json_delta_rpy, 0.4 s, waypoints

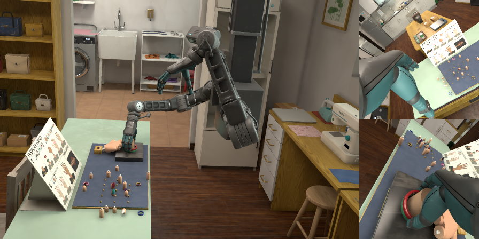R 519 -156 63, 2 1 -100, 26 97 1, 73, tips 16 4 124, 21 91 125, 4 93 125, -13 86 122. L 338 408 561, 0 0 -100, -100 0 0, 96, tips 15 12 123, 21 -106 124, 4 -106 125, -13 -107 122. Base. Camera 455 1817 980, -9 -93 -35, -99 7 7

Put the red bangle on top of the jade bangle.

{"right": {"position": {"x": 0.0, "y": 0.1, "z": 8.2}, "grip": 0.96, "thumb": {"thumb_x": -0.5, "thumb_y": -11.4, "thumb_z": 0.0}, "index": {"index_x": 0.0, "index_y": 8.5, "index_z": 0.7}, "middle": {"middle_x": 0.0, "middle_y": 8.9, "middle_z": 0.0}, "ring": {"ring_x": 0.1, "ring_y": 13.4, "ring_z": 0.1}}, "base": {"forward": 0.0, "left": -0.2, "turn_left": 0.0}}
